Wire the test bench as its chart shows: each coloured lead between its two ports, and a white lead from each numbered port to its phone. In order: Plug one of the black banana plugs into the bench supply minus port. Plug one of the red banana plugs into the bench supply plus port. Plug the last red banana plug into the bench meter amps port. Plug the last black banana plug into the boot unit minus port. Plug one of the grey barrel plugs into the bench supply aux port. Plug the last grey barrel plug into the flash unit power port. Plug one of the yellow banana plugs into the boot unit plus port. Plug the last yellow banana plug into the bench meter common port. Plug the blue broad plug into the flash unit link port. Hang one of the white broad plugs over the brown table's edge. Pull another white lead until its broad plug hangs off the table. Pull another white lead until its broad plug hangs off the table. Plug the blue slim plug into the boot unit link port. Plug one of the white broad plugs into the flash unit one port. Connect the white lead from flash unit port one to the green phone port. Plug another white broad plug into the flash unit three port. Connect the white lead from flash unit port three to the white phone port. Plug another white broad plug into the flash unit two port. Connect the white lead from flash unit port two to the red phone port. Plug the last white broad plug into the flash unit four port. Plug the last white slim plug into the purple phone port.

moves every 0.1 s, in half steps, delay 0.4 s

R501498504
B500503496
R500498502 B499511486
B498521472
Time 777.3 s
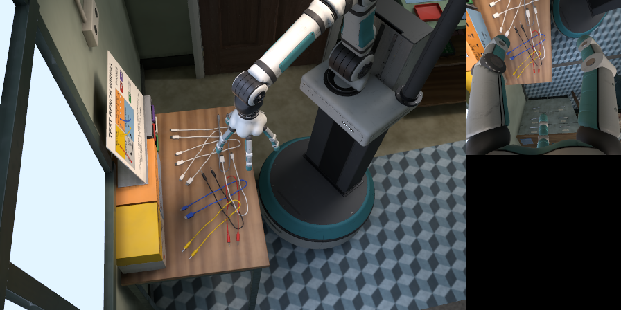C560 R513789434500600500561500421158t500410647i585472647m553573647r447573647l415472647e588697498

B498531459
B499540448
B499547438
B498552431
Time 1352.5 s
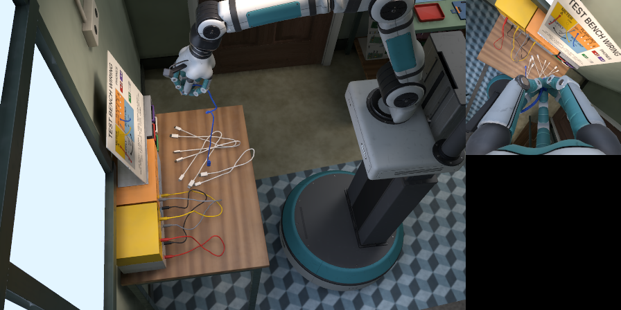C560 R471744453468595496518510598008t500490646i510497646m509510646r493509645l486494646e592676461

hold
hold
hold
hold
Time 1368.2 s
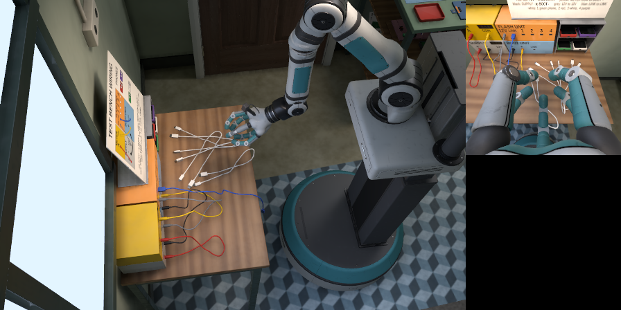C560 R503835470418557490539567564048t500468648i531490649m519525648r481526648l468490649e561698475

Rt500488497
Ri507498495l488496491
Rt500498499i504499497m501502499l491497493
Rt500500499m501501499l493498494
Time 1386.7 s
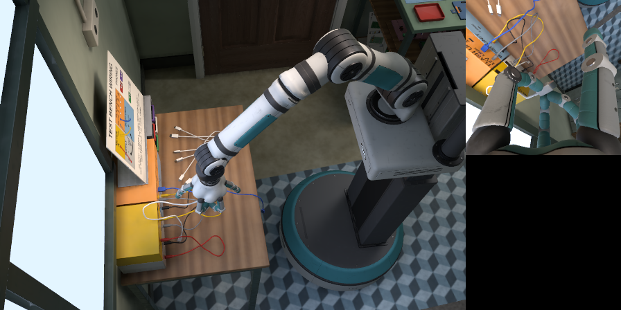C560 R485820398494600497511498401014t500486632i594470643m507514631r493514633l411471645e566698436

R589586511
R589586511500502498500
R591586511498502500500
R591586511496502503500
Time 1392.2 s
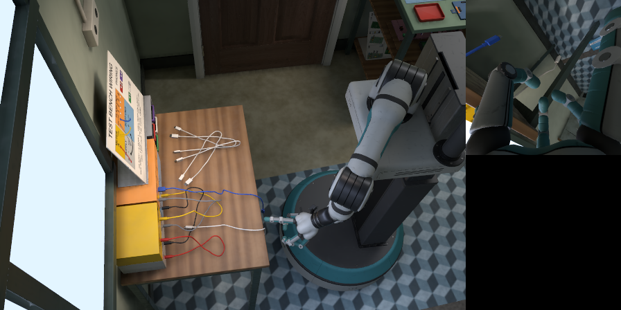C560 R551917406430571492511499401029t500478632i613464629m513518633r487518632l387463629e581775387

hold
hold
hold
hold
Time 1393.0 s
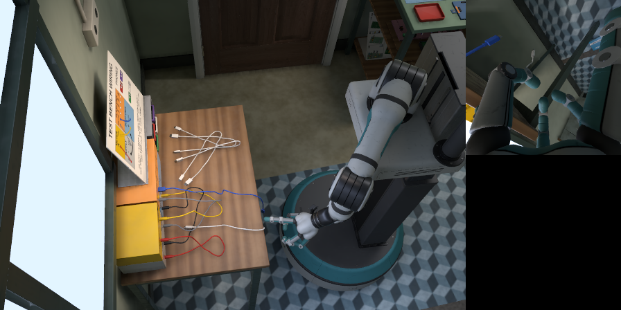C560 R551917406430571492511499401029t500478632i613464629m513518633r487518632l387463629e581775387

hold
hold
hold
hold
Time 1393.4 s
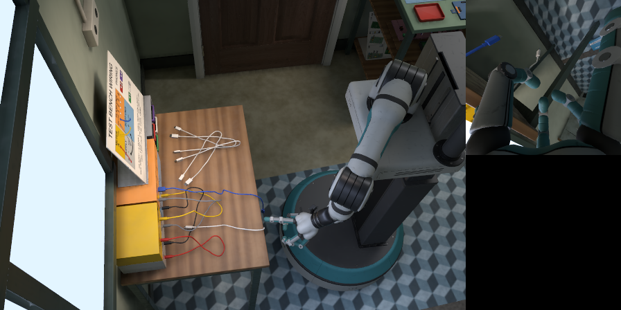C560 R551917406430571492511499401029t500478632i613464629m513518633r487518632l387463629e581775387

hold
hold
hold
hold
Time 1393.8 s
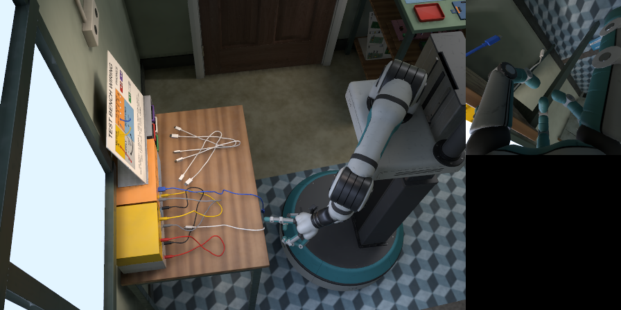C560 R551917406430571492511499401029t500478632i613464629m513518633r487518632l387463629e581775387

hold
hold
hold
hold
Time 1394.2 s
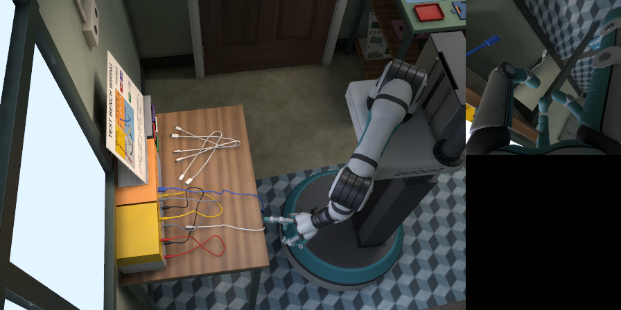C560 R551917406430571492511499401029t500478632i613464629m513518633r487518632l387463629e581775387

hold
hold
R502484500
R500466500498502498500
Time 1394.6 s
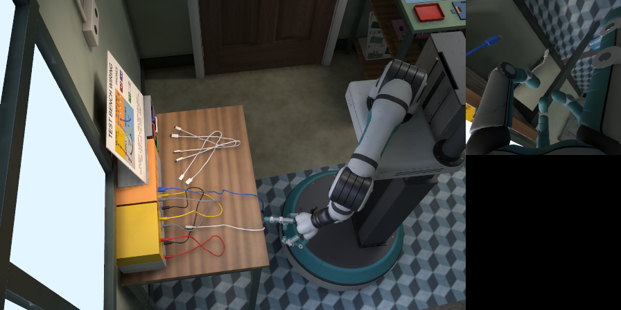C560 R551917406430571492511499401029t500478632i613464629m513518633r487518632l387463629e581775387

R498438500493512491500
R496416501484524482500
R494406501475538473500
R492404501472546468500
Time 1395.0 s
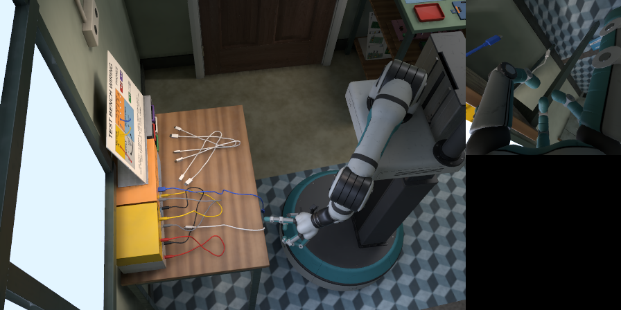C560 R551916406430571492511499401029t500478632i613464629m513518633r487518632l387463629e582774387

R490400503468552468500
R489398505468556468500
R476406517466564468500t500503500m498497500r501497500
R454418533462574465500t500504498i498500502m498497498r501497499l501501501
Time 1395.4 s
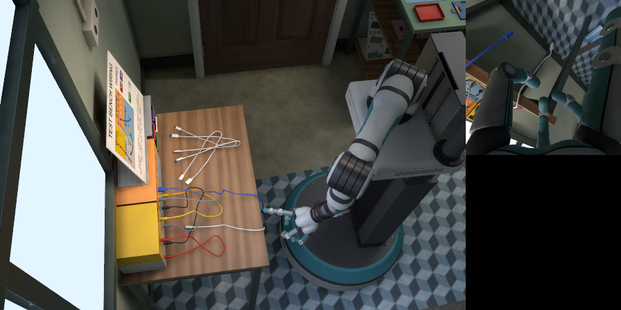C560 R551897406441580496488486402029t500478632i613464629m513518633r487518632l387463629e574744391

R438440549464576467500t500501500i500499500m499499499r500499500l499500500
R428466560469570474500t500501499i499500500m499499499r501499499l500500501
R424482563474564479500t500505497i498501502m497496497r503496497l504501504
R417486570482562482500t500500501i501500499m500500501r501500501l501500500
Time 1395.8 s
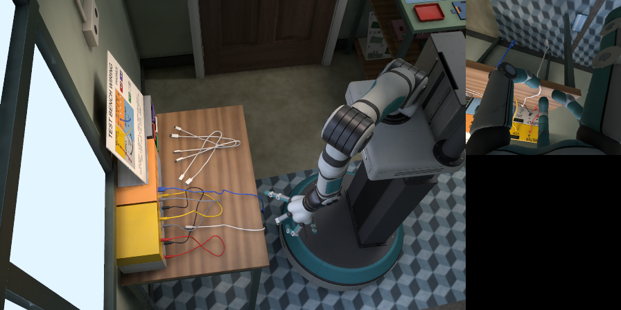C560 R548879407457590496448473419028t500478632i613464629m513518633r488518632l387463629e569721404

R416486572490558485500t500501500i500501500m499499500r501499500l501500500
R443492551495540489500t500503499i496501504m498497499r502497499l502501502
R472496527499520496500t500499501i501500499m500501501r499501501l498499498
R486496514500510498500l497499498
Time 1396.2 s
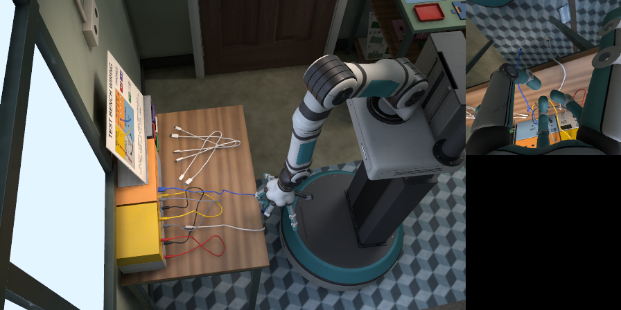C560 R531870420476597492408475470019t500483630i612464630m511514631r489514631l389464631e557708433

R488496515500508498500l496499496
R486498514500508498500m501501501
R486498516500510498500
R486498516498510498500
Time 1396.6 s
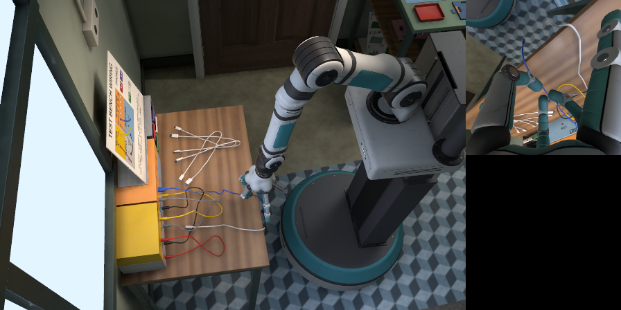C560 R520869429481598494402481496018t500483631i611464631m510514631r490514631l391465633e555708440

R486496514498508498500
R486496514498508498500
R486496516500510500500
R486498516500510498500
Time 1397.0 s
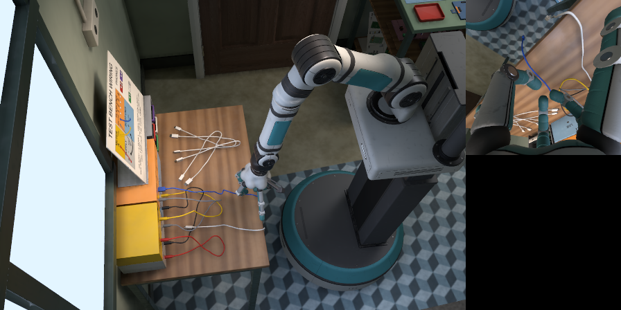C560 R516869432482598495402483503022t500481632i613464629m511515632r489515632l388464630e554709443

R482496518500512498500
R455492541499526494500
R423490567497542490500
R407488581494550487500
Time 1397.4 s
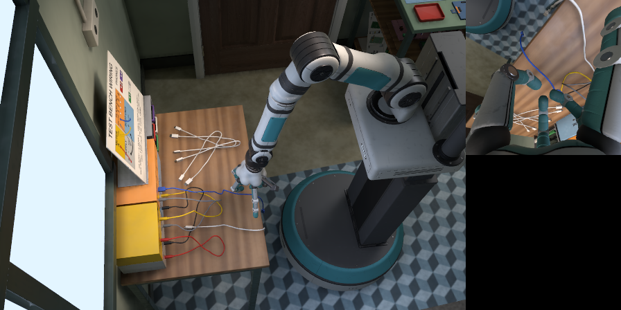C560 R513868435483599496402484509022t500481632i613464629m511515632r489515632l388464629e553709445

R405488583491552489500
R405486581491550489500
R408488579493546489500
R406488579499544492500
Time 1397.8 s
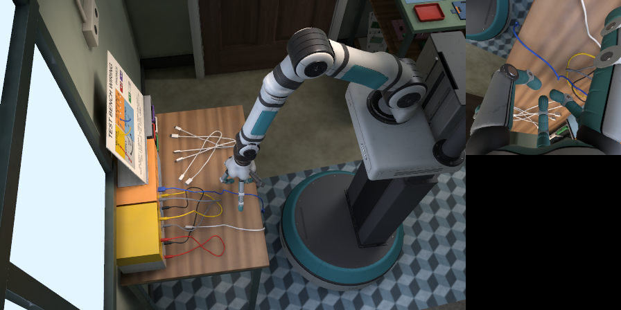C560 R500867445489599497406490532022t500481632i613464629m511515632r489515632l388464629e549713454

R406488579503544492500
R414488574505540495500
R425490565506534497500
R446492546506524499500
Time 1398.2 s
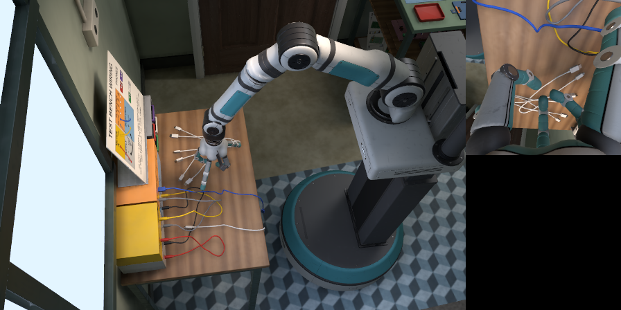C560 R482865460496600494421500561022t500481632i613464629m511515632r489515632l388464629e545720463

R468494528504514499500
R486494512504506500500
R498496504502502502500
hold
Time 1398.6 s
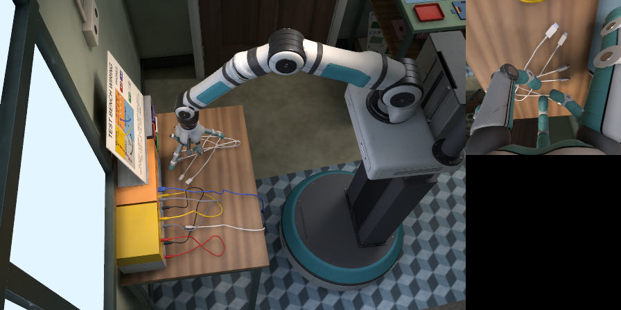C560 R463863476500600498443502582022t500481632i613464629m511515632r489515632l388464629e540733470

hold
hold
hold
hold
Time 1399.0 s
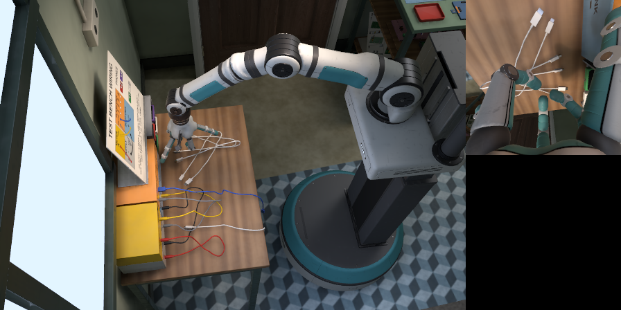C560 R458862479500600500449500586022t500481632i613464629m511515632r489515632l388464629e539737471

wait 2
R504510500
R504524500
R504542502
R502554502
R502560502
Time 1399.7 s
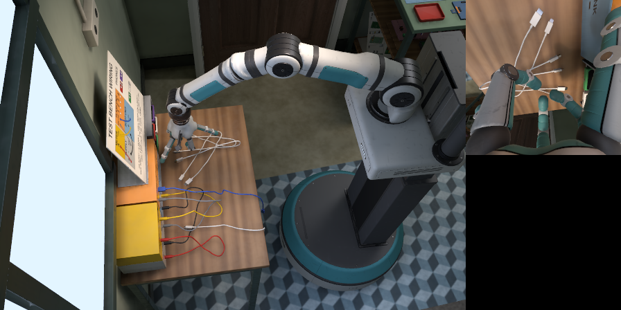C560 R458863479500600500449500586022t500481632i613464629m511515632r489515632l388464629e539738471

R502558502
R504546502
R504530502
R502512502
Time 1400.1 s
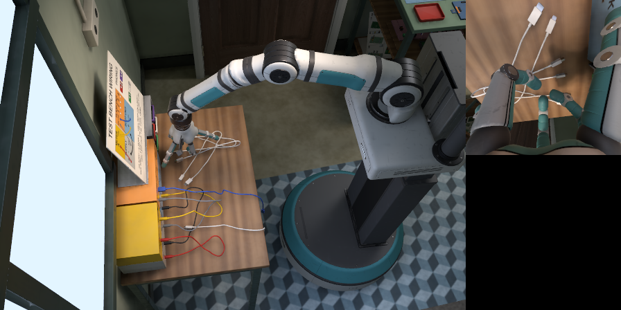C560 R458874480500600500449500586022t500481632i613464629m511515632r489515632l388464629e537747472

hold
R502498500
hold
hold
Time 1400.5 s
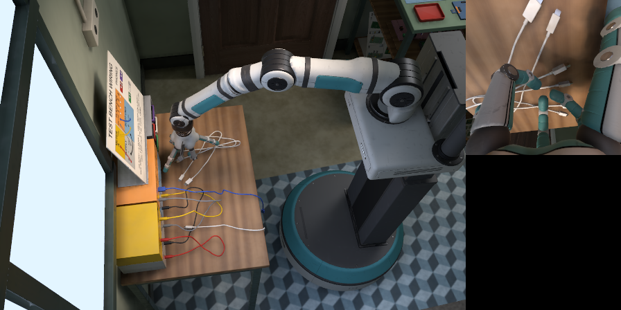C560 R459882480500600500449500586022t500481632i613464629m511515632r489515632l388464629e537753472

R502508500498502500500
R502520502
R502530502
R500532502
R502526500
R502518500
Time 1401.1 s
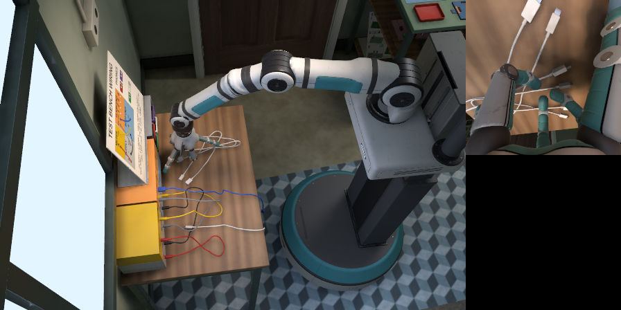C560 R459884480500600499450501586022t500481632i613464629m511515632r489515632l388464629e537756472

R502514500
R502512500
hold
hold
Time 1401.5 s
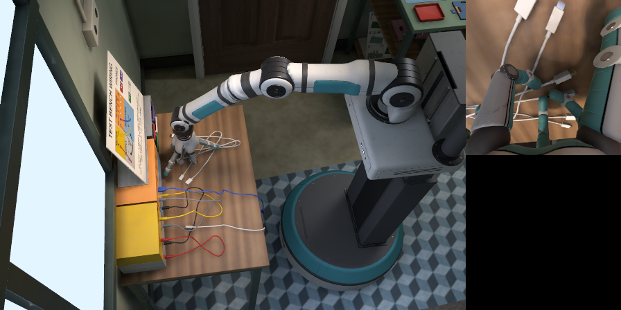C560 R458890480500600499450501586022t500481632i613464629m511515632r489515632l388464629e537763472

Rm502502502
Rm502503503
Rt500501500m501501503r501499500
Rt500505500m499498502r503496500
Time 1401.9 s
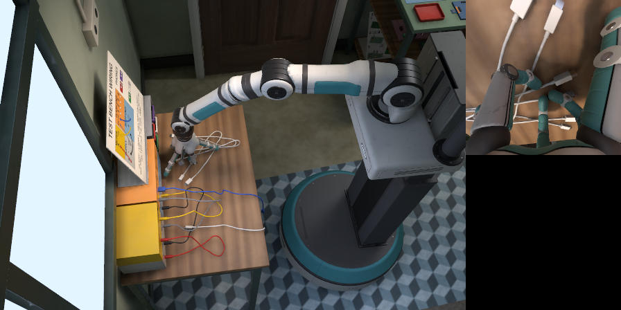C560 R458891480499600500450500586021t500481632i613464629m510514631r489515632l387464629e537763472

hold
Rt500505500m498498501r503496500
Rt500505500m498498501r503496500
Rt500505500m497498501r503496500
Rt500505500r503496500
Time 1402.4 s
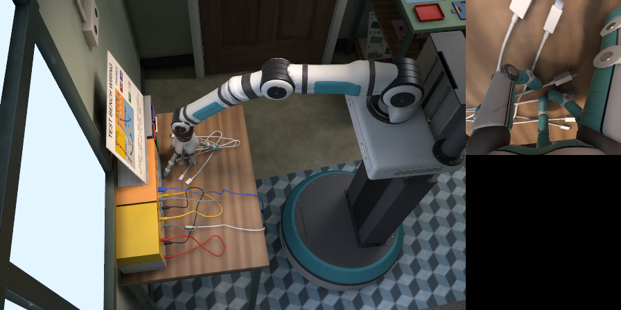C560 R458891480499600500450499586016t500484632i613464629m509512631r490514633l387464629e537763472

Rt500505500m497499502r503496500
Rt500505500m496499502r503496500
Rt500505500r504495502
Rt500506499m495498502r504495501
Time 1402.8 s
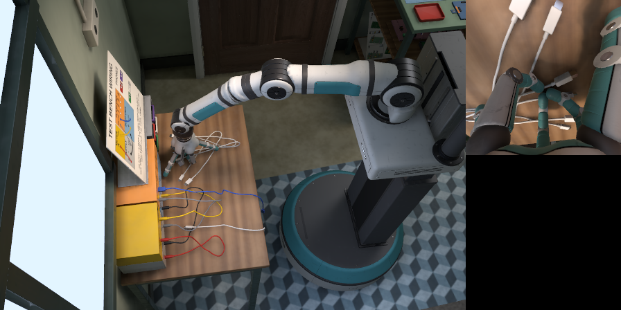C560 R457891480499600500449499586007t500489632i613464629m509508631r493510633l387464629e537763472

Rt500501498m498503500r505494499
Rt500505495m496500498r504496496
Rt500511490i496501504m493496493r507491492l504501503
Rt500516486i494502505m490492491r510489488l506502505
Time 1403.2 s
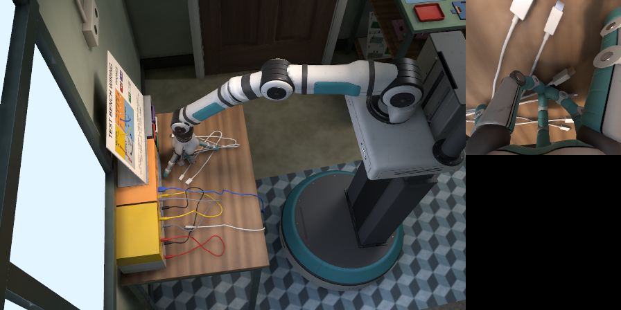C560 R458891480499600500449500586001t500492635i613464629m508505633r495506635l388464629e537764472

Rt500518485m489491490r511487487l506502505
R506504503t500517485i494502505m490493491l506502505
Ri494502505l506502505
Ri494502505l506502504
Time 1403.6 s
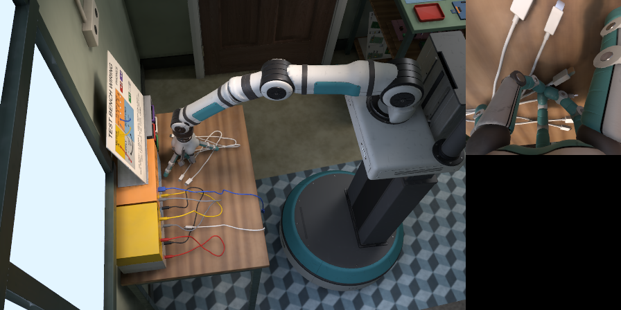C560 R458891480499600500449500586000t500493635i612464630m507503632r495504636l389464631e537764472

Ri494502504l506502504
Ri494502504l506502504
Ri493502504l507502504
R506502503
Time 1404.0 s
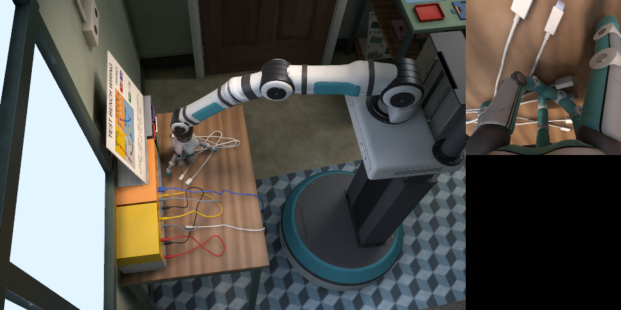C560 R458891480500600499450500586000t500493635i606466635m506502631r495505636l395466635e537764472

R506492503i493502504
R506474503i493502504l506502504
R504442500500500498500t500515486i493502504m491494492r510488488
R504410500t500511490i493502503m493497495r508491492l504501503
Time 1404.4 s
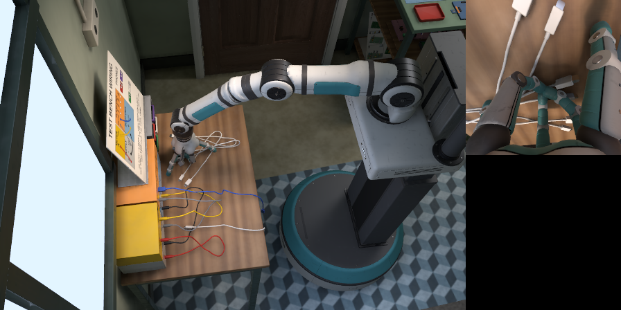C560 R458891480500600499450501586000t500493635i601467639m506502632r495505636l398467637e537764472

R508392501t500510491m494498496r507492493l505502503
R510386501500496500500t500512490m493497495r508491492l506502503
R512384501500490500500t500513488m492496494r509490490
R514384504500484500500t500514487m491495493r510488489
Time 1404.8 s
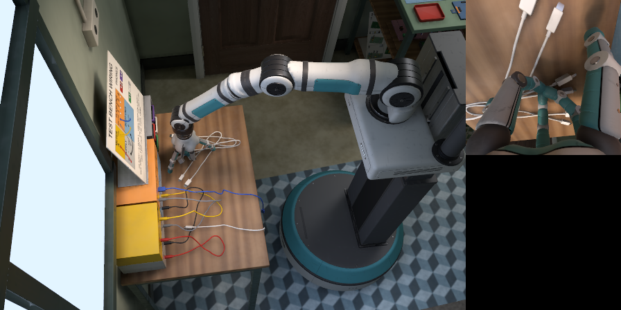C560 R459883480501600499450501586000t500493635i593470643m506502632r495505636l404469641e537752472

R515388506500476500500t500515485m491494491r510487487
R519392508500470502500t500516484m490493490r511486486
R523394509501462504500
R525392509501456504500m490493491
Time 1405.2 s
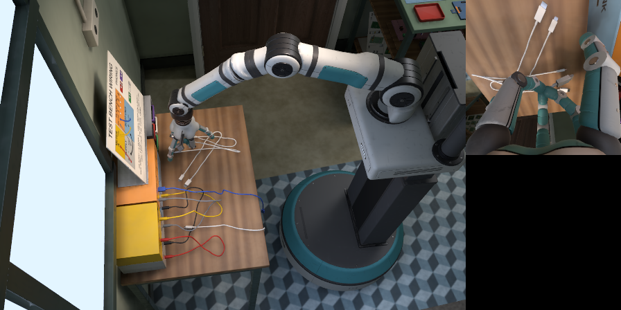C560 R460862480500600499447501585000t500493636i589471645m506503632r495505637l410471644e540735472

R525394509501454504500
R525396511503456504500
R525398511503458504500
R523406509503460506500
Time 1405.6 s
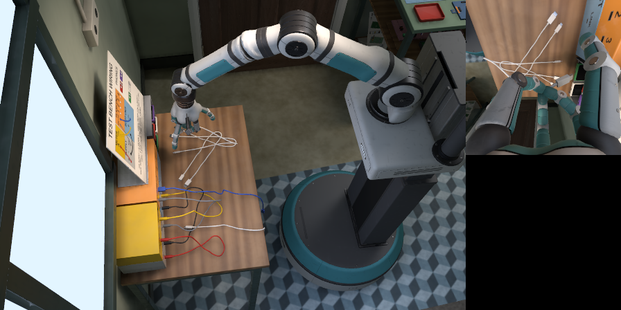C560 R464838482498600500429498570000t500493636i589471645m506502632r495505636l411471645e548715472

R517430506503470504500
R511456505504482502500
R506480503502490502500t500515486m491494492r510488488
Rt500511490i499500501m493497495r508491492l501500501
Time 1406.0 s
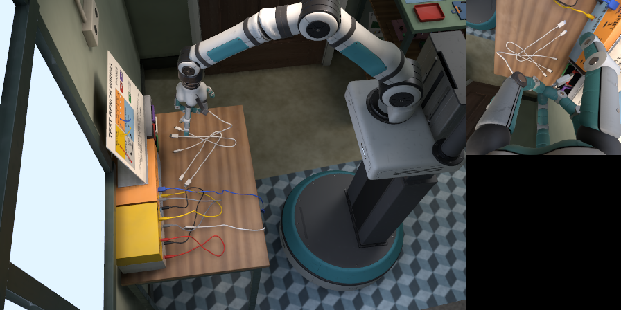C560 R469815484493600500410494543000t500493636i589471645m506502632r495505636l411471645e559699472

Rt500509491m494498496r507492493
Ri500500501
hold
Ri501500500
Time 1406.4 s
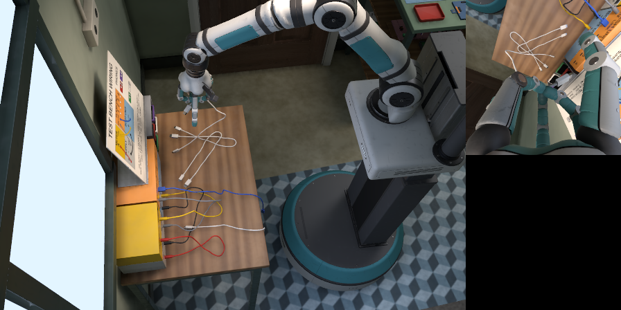C560 R471805485490599501404490527000t500493636i589471645m506502632r495505637l411471645e566693471

hold
Ri501500499
hold
hold
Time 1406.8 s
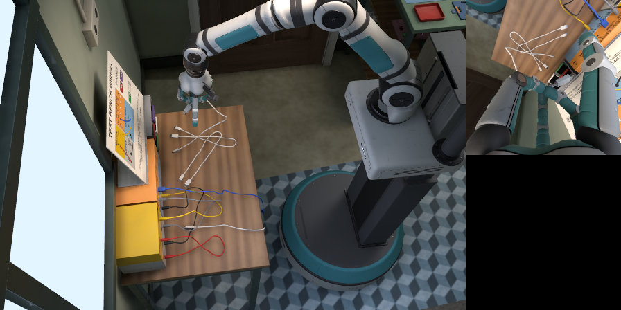C560 R471805485490599501404490527000t500493636i589471646m506503632r495505637l411471646e566693471

Ri499500500
Ri499500500
R502490502500496500500
R500476504502488502500
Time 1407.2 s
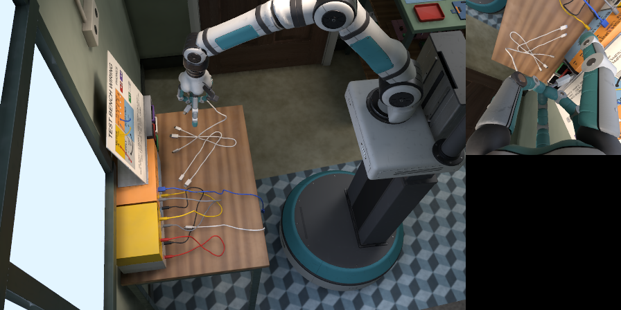C560 R471805485490599501404490527000t500493636i589471645m506503632r495505637l411471646e566693471

R497450506503476504500
R495422507505460505500
R491400509509446507500t500510491i501500500
R489390509511440509500t500512490m493497495r508491492l499500499
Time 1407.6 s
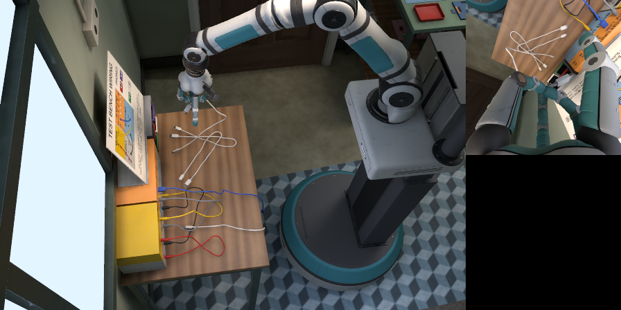C560 R471803485489599501403489523000t500493636i588471645m506503632r495505637l411471646e567692471

R489386511513438512500t500513488m492496494r509490490
R489386511515438510500t500514487m492495493r510489489
R488388517517436508500t500515485m491494491r511487487
R484394528521432509500t500516484m490493490r511486486
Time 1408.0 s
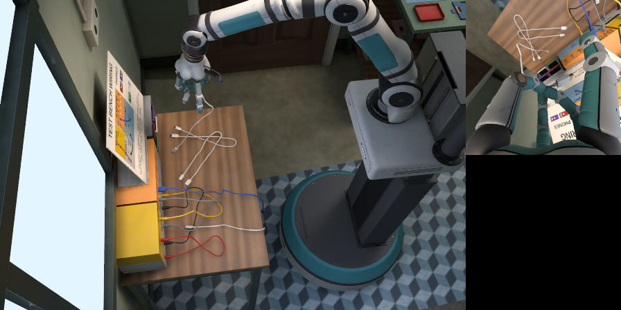C560 R469786487484599502402484491000t500493636i589471645m506503632r495505637l411471646e572688471

R480410548521430507500
R477434568522434503500m490493491
R474462581522438499500
R473482591523442497500
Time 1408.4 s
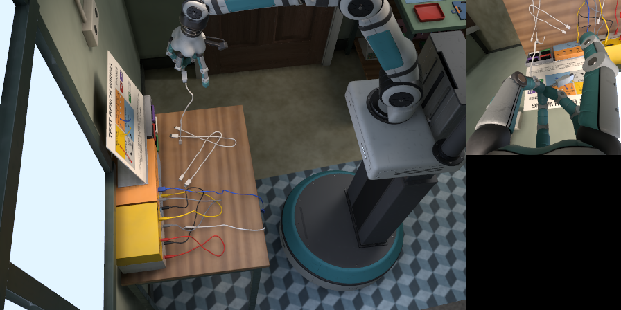C560 R465759491474596504423482439000t500493635i589471645m506502632r495505637l411471645e580682471

R474492592521448497500
R477494590521450497500r512487486
R482496576518458498500
R489498553512470499500
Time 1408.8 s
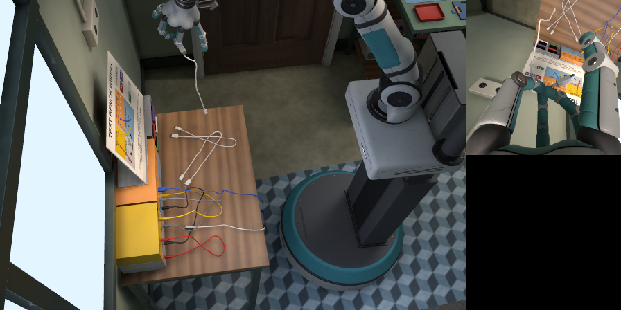C560 R458749507472596507460495408000t500493635i589471645m506502632r495504637l411471645e575686476

R495496528506482499500
R499496510504494500500
Rt500515486i499500500m491494492r511488488l501500501
Rt500511490m493497495r509491491
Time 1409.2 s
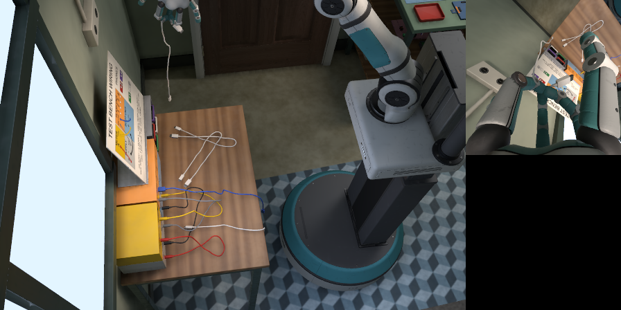C560 R454749523471595509488506401000t500493635i589471645m506502632r495504637l411471645e569692482

Rt500509492m494498497r508493493
hold
Rm494498496
hold
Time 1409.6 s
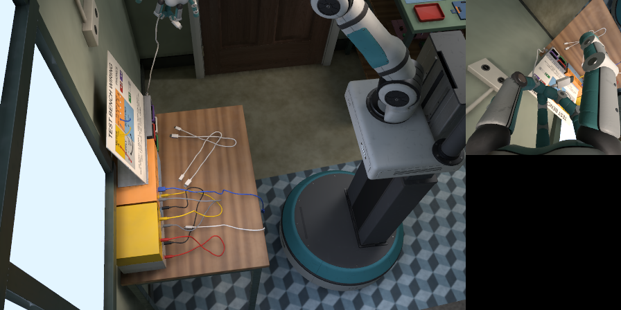C560 R453748525471595510493508401000t500494636i589471645m506502632r495504637l411471645e567694484

hold
hold
hold
hold
